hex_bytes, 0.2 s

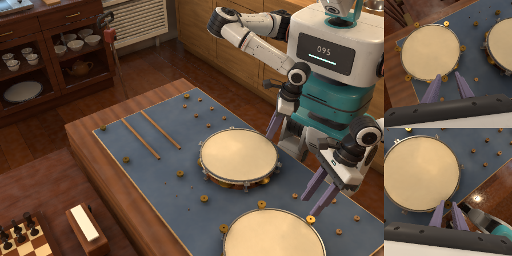R 238 875 1057, -27 96 6, 22 0 98, 24. L 289 837 692, -40 91 -10, -24 0 97, 44. Base. Camera 953, -3 62 78, 100 5 0

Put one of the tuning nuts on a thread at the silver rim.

7F880081B800800800B8C800800800800800800A7E800800800
